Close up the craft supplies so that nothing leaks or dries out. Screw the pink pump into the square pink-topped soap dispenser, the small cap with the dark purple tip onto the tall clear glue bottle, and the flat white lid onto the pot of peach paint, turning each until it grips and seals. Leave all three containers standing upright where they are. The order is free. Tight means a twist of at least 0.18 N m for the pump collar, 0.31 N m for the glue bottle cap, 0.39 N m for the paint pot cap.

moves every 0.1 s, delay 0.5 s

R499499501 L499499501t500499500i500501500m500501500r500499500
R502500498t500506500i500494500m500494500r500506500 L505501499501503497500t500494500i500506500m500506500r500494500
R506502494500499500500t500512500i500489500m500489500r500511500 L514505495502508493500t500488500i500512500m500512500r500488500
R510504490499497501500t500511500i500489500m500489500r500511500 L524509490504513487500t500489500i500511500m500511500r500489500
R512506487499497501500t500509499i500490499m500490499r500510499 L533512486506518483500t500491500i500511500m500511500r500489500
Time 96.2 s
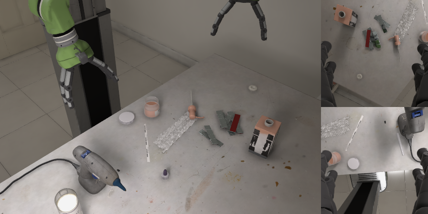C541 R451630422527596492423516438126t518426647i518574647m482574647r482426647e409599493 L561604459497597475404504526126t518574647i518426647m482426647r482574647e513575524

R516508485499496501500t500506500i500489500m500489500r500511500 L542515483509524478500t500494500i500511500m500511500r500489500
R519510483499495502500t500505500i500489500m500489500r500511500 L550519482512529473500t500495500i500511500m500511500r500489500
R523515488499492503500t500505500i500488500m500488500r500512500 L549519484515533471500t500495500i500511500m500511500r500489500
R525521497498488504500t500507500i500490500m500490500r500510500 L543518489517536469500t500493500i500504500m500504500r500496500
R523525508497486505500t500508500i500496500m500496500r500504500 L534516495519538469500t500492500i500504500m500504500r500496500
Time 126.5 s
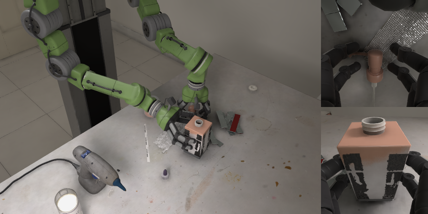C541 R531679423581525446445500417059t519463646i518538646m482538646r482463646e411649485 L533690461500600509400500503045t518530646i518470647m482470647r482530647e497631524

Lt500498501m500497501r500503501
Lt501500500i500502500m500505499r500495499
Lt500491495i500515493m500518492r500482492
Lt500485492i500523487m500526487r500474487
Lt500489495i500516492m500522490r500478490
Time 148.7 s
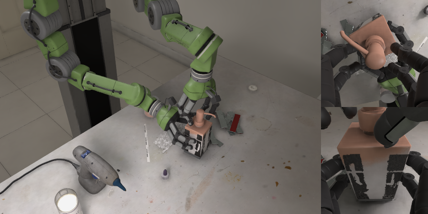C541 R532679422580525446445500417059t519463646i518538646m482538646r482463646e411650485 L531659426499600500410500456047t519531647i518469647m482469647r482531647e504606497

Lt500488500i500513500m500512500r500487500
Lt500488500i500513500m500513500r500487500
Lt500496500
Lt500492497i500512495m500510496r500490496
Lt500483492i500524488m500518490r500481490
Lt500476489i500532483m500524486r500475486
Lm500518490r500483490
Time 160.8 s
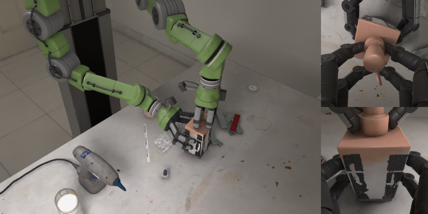C541 R532679422580525446444500417059t519463646i518538646m482538646r482463646e411651485 L537661420500600500541500591025t518520646i518479646m482494641r482505641e507604492

Ri502465490m502464489r502534491 L496499501500524500500
Ri502465490m502464489r502534491 L497499501500521500500
Ri502465490m502464488r502534491 L497499502500520500500
Ri502465490m502464489r502534491 L497499502500520500500
Ri502465490m502464489r502534491 L497499502500520500500
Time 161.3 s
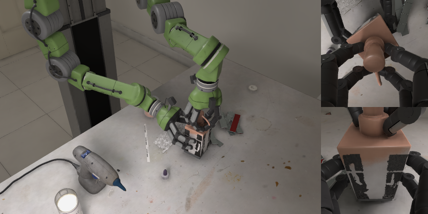C541 R532679422580525446444500417059t519463646i518538646m482538646r482463646e411650485 L534661418500600500596500528025t518520646i518479647m482494641r482505641e506606490

Ri502465490m502465489r502534491 L497499502500519500500
Ri502465490m502465489r502534491 L498499502500515500500
Ri502465490m502465489r502534491 L499499502500510499500
Ri502465490m502465489r502534491 L499499502500507499500
Ri502465490m502465489r502534491 L499499502500507500500
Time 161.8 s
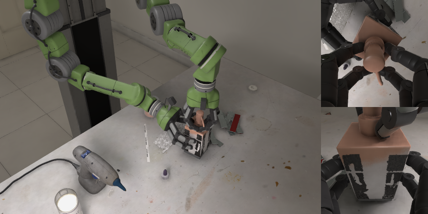C541 R532679422580525446444500417059t519463646i518538646m482538646r482463646e411650485 L532661417500600500599500487025t519520646i518479646m482494641r482505641e506607490

Ri502465490m502465489r502534491 L498499502500508500500
Ri502465490m502465489r502534491 L498499502500509500500
Ri502465490m502465489r502534491 L498499502500513500500
Ri502465490m502465489r502534491 L497499502500516500500
Ri502465490m502465489r502534491 L498499502500512500500
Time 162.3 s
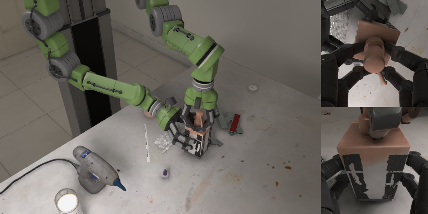C541 R532679422580525446444500417059t519463646i518538646m482538646r482463646e411650485 L531661418500600500593500464025t519520646i518479646m482494641r482505641e505608490

Ri502465490m502464489r502534491 Li501534484
Ri502465490m502465489r502534491 L499499501i501534484
Ri502465490m502465489r502534491 Li501534484
Ri502465490m502465489r502534491 Li502534484
Ri502465490m502464489r502534491 Li502534484
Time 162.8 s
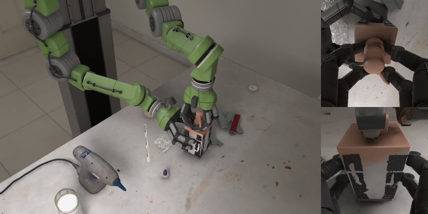C541 R531679422580525446444500417059t519463646i518538646m482538646r482463646e411650485 L530661418500600500584500446025t519520646i518479646m482494641r482505641e505609490

Ri502465490m502464489r502534491 Lt499488496i501518494m500508496r500492496
Ri502465490m502464489r502534491 Lt500499500i500501500m500501500r500499500
Ri502465490m502464489r502534491 Lt500501500i500499500m500499500r500501500
Ri502465490m502464489r502534491 Lt500501500i500499500m500499500r500501500
Ri502465490m502464489r502534491 Lt500502500i500499500m500498500r500501500
Ri502465490m502464489r502534491 Lt500502500i500498500m500498500r500502500
Ri502465490m502464489r502534491 Lt499509500i500491500m500486503r500517503
Ri502465490m502464489r502534491 Lt499516499i500484499m500478504r500529504
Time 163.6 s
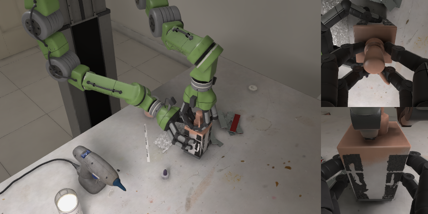C541 R531679422580525446444500417059t519463646i518538646m482538646r482463646e411650485 L530661418500600500582500443027t520521647i518478647m482493642r482506642e505609490

Ri502465490m502465489r502534491 Li500487500m500478504r500526504
Ri502465490m502465489r502534491 Lt499505500i500493500m500485502r500514502
Ri502465490m502464489r502534491 Li500499500m500492501
Ri502465490m502464489r502534491 Li500501500m500496500
Ri502465490m502464489r502534491 L500494501499499500500t500499500
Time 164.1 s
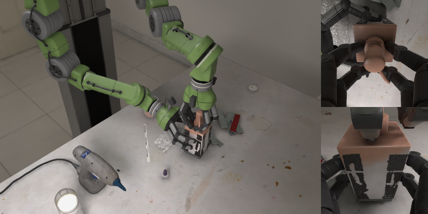C541 R532679422580525446444500417059t519463646i518538646m482538646r482463646e411650485 L530661418499600500582501442035t520526647i518474647m482488642r482511643e505609490

Ri502465490m502465489r502534491 L500484501499496500500i500501500m500498500
Ri502465490m502465489r502534491 L500472502500493499500
Ri502465490m502464489r502534491 L499463503500490499500
R500496501i502465490m502464489r502534491 L499458507496488499500
R500489501i502465490m502464489r502534491 L498456515490486498500
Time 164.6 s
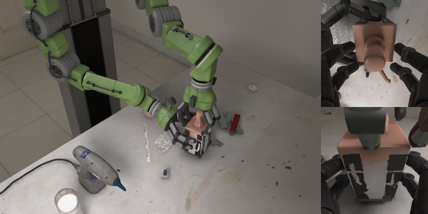C541 R532679422580525446445500417059t519463646i518538646m482538646r482463646e411650485 L530661418500600500582501442058t518537647i518463647m482466646r482535647e505609490

R502481501i502465490m502464489r502534491e500500500 L497461523483485497500e492519533
R506477502i502465490m502464489r502534491 L497471530478487495500
R516480502i502465490m502464489r502534491 L497481532478489495500t500505500i500495500m500494500r500506500
R528485501i502465490m502464489r502534491 L498486528480491497500t500511500i500489500m500489500r500512500
R538492501i502465490m502464489r502534491e534495488 L499490521484493498500t500511500i500489500m500489500r500512500
